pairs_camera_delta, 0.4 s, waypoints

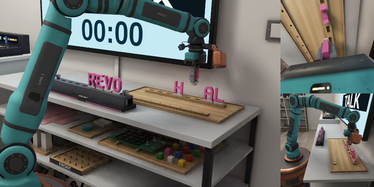R 235 -62 1462, -3 97 26, 60 -19 78, 14. Base. Camera 416, 3 -97 -25

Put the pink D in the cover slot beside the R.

position x=-147 y=-63 z=-2 rotation rx=+0.0 ry=+0.5 rz=+0.1 grip=-14 | base forward=+0 left=+0 turn_left=+0.0
